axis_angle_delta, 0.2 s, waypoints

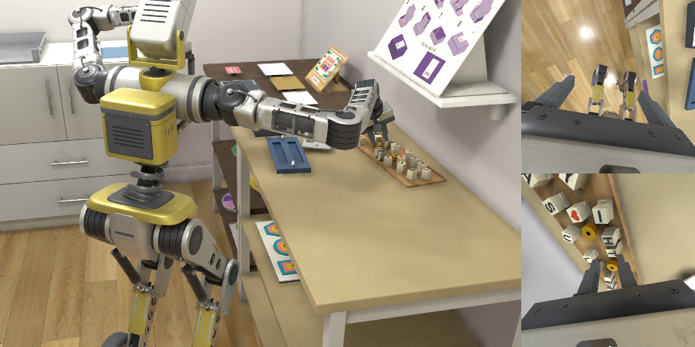R 416 -551 66, 44 -17 -88, -48 78 -39, 30. L 323 111 210, 0 0 -100, 0 -100 0, 110. Base. Camera -1329 -827 792, 84 32 -44, 36 -93 1

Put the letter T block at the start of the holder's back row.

right position: 0.3 0.1 -0.9; rotation: 0.27 0.94 0.18 5.4
base: 0.0 0.0 0.0
